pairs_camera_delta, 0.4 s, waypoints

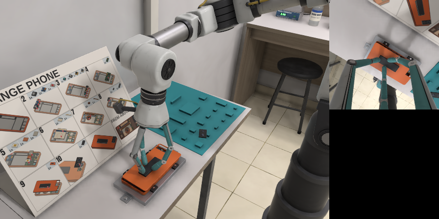R -46 151 786, -9 86 50, 56 -37 74, 24, tips 0 -20 199, 15 10 201, -15 9 201. Base. Camera 626, 3 -83 -56

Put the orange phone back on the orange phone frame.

position x=-4 y=-1 z=+2 rotation rx=+0.0 ry=-0.2 rz=+0.3 grip=-15 thumb thumb_x=+0 thumb_y=+0 thumb_z=+0 index index_x=-11 index_y=-2 index_z=-3 middle middle_x=+11 middle_y=-1 middle_z=-3 | base forward=+0 left=+0 turn_left=+0.0
